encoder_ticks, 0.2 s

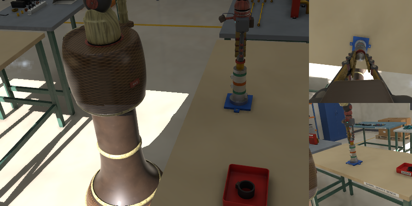R joints -28 25 31 81 0 43 -6, 586 291 251, 0 0 -100, 56 -83 0, 30. Torso joints 426. Base. Camera 1309 -980 978, -59 59 -55, 74 66 -9
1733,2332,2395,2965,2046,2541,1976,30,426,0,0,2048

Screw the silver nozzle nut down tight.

1732,2333,2395,2964,2045,2543,2314,20,426,0,0,2048
